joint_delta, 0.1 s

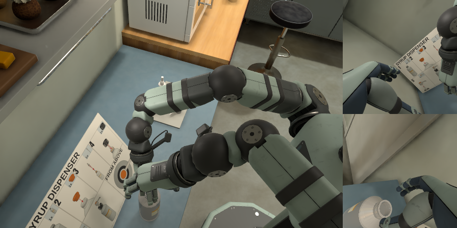R joints 120 -11 -8 67 -67 -35 -49, 515 -10 220, -1 0 -100, -25 97 0, 57, tips 13 5 105, 20 75 106, 5 74 105, -9 34 55. L joints 151 16 62 98 66 -20 -10, 502 72 438, 0 0 -100, -100 0 0, 81, tips 13 10 103, 18 -89 104, 3 -89 105, -11 -90 102. Torso joints 731. Base. Camera 494 299 989, -4 -61 -79, -100 -3 7

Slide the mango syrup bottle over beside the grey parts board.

R497499497502501503495499t500501500i500499500m500498500r500500500 B500500500
